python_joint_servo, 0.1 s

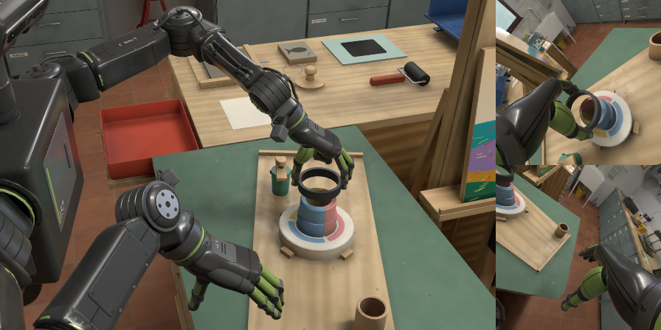R joints 116 72 -97 139 -106 81 -112, 381 -241 212, 0 0 -100, 100 0 0, 96, tips 15 -12 123, 21 106 124, 4 106 125, -13 107 122, -28 104 102. L joints 101 36 -102 97 66 -63 62, 574 121 150, 0 0 -100, -99 12 0, 82, tips 15 1 125, 24 -96 125, 6 -96 125, -10 -42 56, -22 -42 51. Torso joints 427. Base. Camera 362 -829 884, 6 81 -58, 100 -7 0
right.servo_j([2.030, 1.263, -1.700, 2.431, -1.843, 1.416, -1.949])
right.gripper.move(0.096)
right.move_thumb(0.015, -0.012, 0.123)
right.move_index(0.021, 0.106, 0.124)
right.move_middle(0.004, 0.106, 0.125)
right.move_ring(-0.013, 0.107, 0.122)
right.move_little(-0.028, 0.104, 0.102)
left.servo_j([1.765, 0.629, -1.773, 1.689, 1.147, -1.106, 1.083])
left.gripper.move(0.082)
left.move_thumb(0.015, 0.001, 0.125)
left.move_index(0.024, -0.096, 0.125)
left.move_middle(0.006, -0.096, 0.125)
left.move_ring(-0.010, -0.042, 0.056)
left.move_little(-0.022, -0.042, 0.051)
torso.move(0.427)
base.move(0.000, 0.000, 0.000)

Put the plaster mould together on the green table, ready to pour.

left.servo_j([1.754, 0.604, -1.770, 1.689, 1.131, -1.114, 1.111])
left.gripper.move(0.067)
left.move_thumb(0.016, -0.017, 0.125)
left.move_index(0.023, -0.086, 0.126)
left.move_middle(0.006, -0.087, 0.125)
left.move_ring(-0.010, -0.042, 0.057)
left.move_little(-0.021, -0.042, 0.051)
